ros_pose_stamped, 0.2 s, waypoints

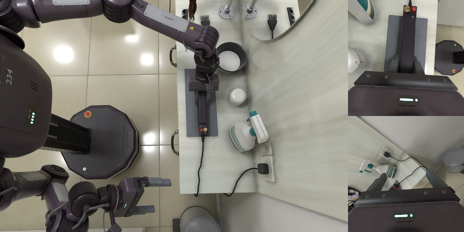R 467 -260 230, 84 -6 -54, -43 -68 -60, 110. L 634 84 35, 1 -50 -87, -100 0 -1, 34. Camera 511 -171 925, 1 21 -98, 100 -2 0
right_pose: {position: {x: 0.4668, y: -0.2602, z: 0.2304}, orientation: {x: -0.798, y: 0.366, z: -0.448, w: 0.168}}
right_gripper: {position: 0.1100}
left_pose: {position: {x: 0.6338, y: 0.0840, z: 0.0354}, orientation: {x: 0.681, y: -0.685, z: 0.187, w: 0.179}}
left_gripper: {position: 0.0338}

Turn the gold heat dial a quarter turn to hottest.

right_pose: {position: {x: 0.4666, y: -0.2601, z: 0.2306}, orientation: {x: -0.798, y: 0.366, z: -0.448, w: 0.168}}
left_pose: {position: {x: 0.6340, y: 0.0851, z: 0.0264}, orientation: {x: 0.681, y: -0.685, z: 0.187, w: 0.179}}
left_gripper: {position: 0.0002}
